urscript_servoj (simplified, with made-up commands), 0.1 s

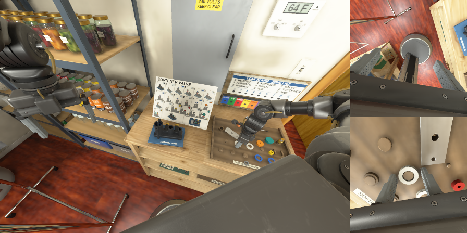R joints 86 78 -124 108 -53 -12 82, 334 -531 864, 0 0 -100, 56 -83 0, 50. L joints 150 13 -139 116 -46 46 -165, 435 196 1245, -10 11 -99, 25 -96 -13, 110. Torso joints 830. Head -20 48. Camera 124 -27 1524, 63 -23 -74, -34 -94 0
right: servoj([1.4983, 1.3599, -2.1654, 1.8803, -0.9328, -0.2051, 1.4369])
right: rq_move(139)
left: servoj([2.6200, 0.2269, -2.4346, 2.0195, -0.8104, 0.8106, -2.8861])
left: rq_move(0)
set_torso([0.830])
set_head([-0.3492, 0.8383])

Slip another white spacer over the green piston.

right: servoj([1.4975, 1.3592, -2.1655, 1.8782, -0.9319, -0.2039, 1.4358])
right: rq_move(153)
